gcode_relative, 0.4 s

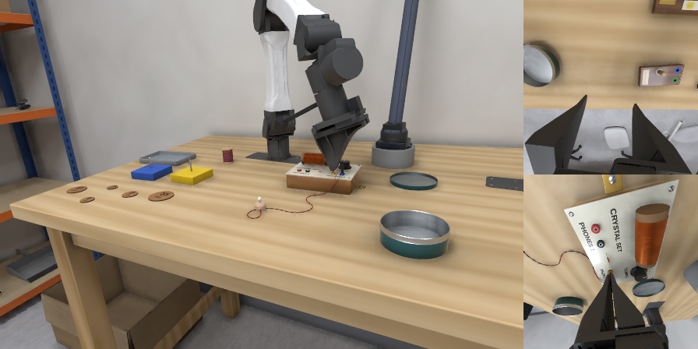R 230 -65 874, -3 34 -94, -99 -11 0, 3. L 399 297 932, -1 -1 -100, 8 100 -1, 75. Camera 846 196 1077, -77 -55 -31, -56 82 -7

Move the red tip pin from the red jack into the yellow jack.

T1 G91 G1 X0.1 Y0.0 Z-2.8 A-0.2 B0.1 C-0.1 S18.4
